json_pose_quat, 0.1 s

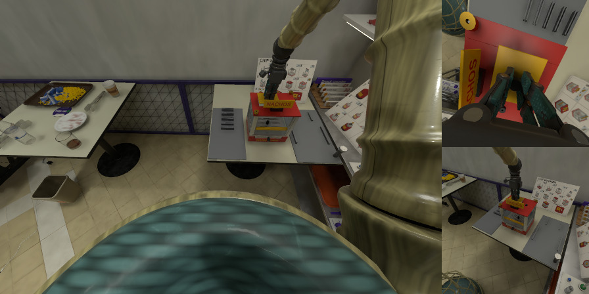R 829 -254 278, 0 0 -100, 100 -2 0, 18. Base. Camera 123 0 766, 58 1 -81, 1 -100 0
{"arm": {"position": [0.829, -0.254, 0.278], "rotation": [0.000, -0.713, -0.701, 0.001], "gripper": 0.018}, "base": [0.000, 0.000, 0.000]}

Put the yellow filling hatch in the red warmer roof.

{"arm": {"position": [0.827, -0.255, 0.269], "rotation": [0.004, -0.713, -0.701, -0.002], "gripper": 0.000}}
